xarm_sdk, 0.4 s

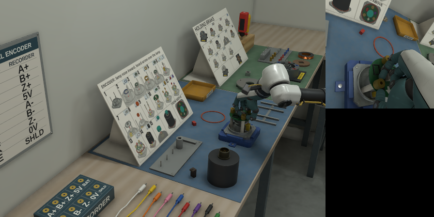R 515 -323 93, 0 0 -100, 15 -99 0, 8, tips 13 32 106, 19 64 108, 6 45 63, -10 42 56, -22 41 51. Base. Camera 1256 756 797, -33 -82 -46, -93 37 0
arm.set_servo_cartesian([515.0, -323.3, 92.8, 179.9, 0.2, 8.7])
arm.set_gripper_position(69)
arm.move_thumb(12.7, 31.7, 106.4)
arm.move_index(19.1, 64.3, 108.5)
arm.move_middle(6.5, 44.7, 62.5)
arm.move_ring(-10.3, 42.1, 56.3)
arm.move_little(-21.8, 41.4, 51.1)
base.move(0.0, 0.0, 0.0)

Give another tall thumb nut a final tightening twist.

arm.set_servo_cartesian([515.5, -323.8, 94.0, 180.1, 0.1, 8.8])
arm.set_gripper_position(119)
arm.move_thumb(16.7, 27.4, 106.8)
arm.move_index(17.1, 67.3, 107.5)
arm.move_middle(6.5, 43.7, 72.5)
arm.move_ring(-10.3, 40.0, 63.9)
arm.move_little(-20.9, 39.4, 57.7)
base.move(0.2, 0.0, 0.0)
